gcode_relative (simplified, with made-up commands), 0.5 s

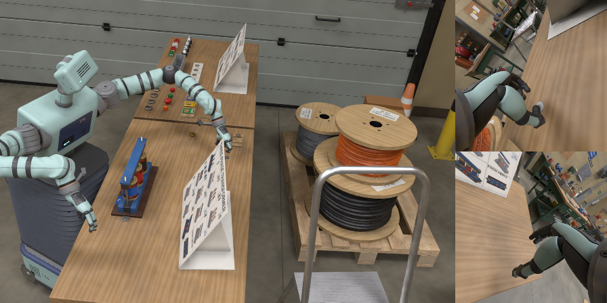R 562 -380 972, 0 0 -100, 97 -26 0, 66, tips 12 0 105, 18 79 106, 3 79 105. L 661 366 866, -1 0 -100, -96 27 1, 21, tips 13 -16 90, 14 -63 91, 5 -37 62. Base. Camera 1469 -1170 2085, -37 73 -58, 87 49 6

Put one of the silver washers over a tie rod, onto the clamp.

T1 G91 G1 X0.0 Y0.0 Z0.0 A0.0 B0.0 C0.0 S65.7
T2 G91 G1 X11.5 Y13.9 Z-10.9 A-0.1 B-0.4 C-8.0 S20.8
